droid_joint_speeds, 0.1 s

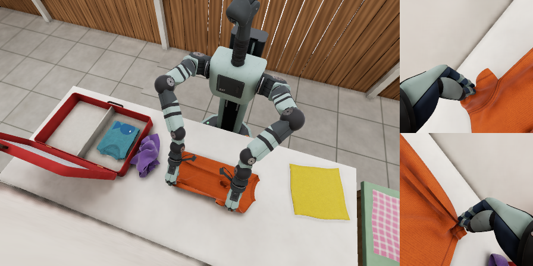R joints 113 10 43 79 32 12 -23, 659 -74 41, 15 3 -99, 98 10 16, 0, tips 12 36 104, 19 43 106, 3 42 106, -10 38 102. L joints 121 23 41 80 40 3 -24, 660 208 91, 7 0 -100, -99 -10 -7, 0, tips 13 -32 105, 18 -42 106, 3 -39 106, -11 -38 102. Torso joints 635. Base. Camera 872 166 1082, -44 -20 -87, -41 91 0

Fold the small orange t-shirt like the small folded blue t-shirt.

[0.01, 0.15, 0.09, 0.34, 0.01, 0.47, -0.02, 1.00, 0.000, 0.000, 0.000, 0.000, 0.000, 0.000, 0.000, 0.000, 0.000, 0.000, 0.000, 0.000, 0.27, 0.24, -0.01, 0.81, 0.07, 0.62, 0.26, 1.00, 0.000, 0.000, 0.000, 0.000, 0.000, 0.000, 0.000, 0.000, 0.000, 0.000, 0.000, 0.000, 0.001, 0.000, 0.000, 0.00]
